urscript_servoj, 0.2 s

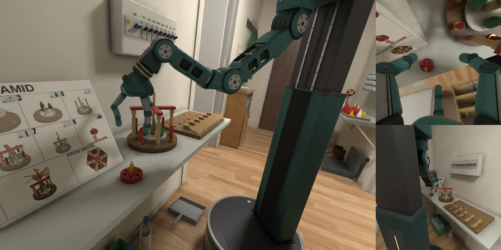R joints -15 43 71 -11 -76 -165, 644 134 910, 0 0 -100, -100 2 0, 97, tips 0 -57 153, 49 28 153, -50 29 153. Torso joints 653. Base. Camera 605 722 1112, -20 -92 -32, -98 18 9
servoj([-0.2684, 0.7568, 1.2464, -0.1912, -1.3333, -2.8725])
rq_move(87)
set_thumb([0.000, -0.057, 0.153])
set_index([0.049, 0.028, 0.153])
set_middle([-0.050, 0.029, 0.153])
set_torso([0.653])
set_base([0.000, 0.000, 0.0000])

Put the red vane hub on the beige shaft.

servoj([-0.2683, 0.7613, 1.2519, -0.1907, -1.3443, -2.8744])
rq_move(86)
set_torso([0.626])
